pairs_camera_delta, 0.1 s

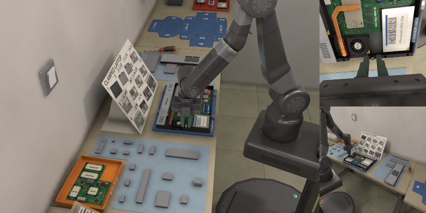R 109 71 1376, 2 80 60, 98 9 -16, 17. Base. Camera 1744, -2 -80 -60

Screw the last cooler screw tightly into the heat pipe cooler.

position x=+1 y=+0 z=+0 grip=-3 | base forward=+0 left=+0 turn_left=+0.0
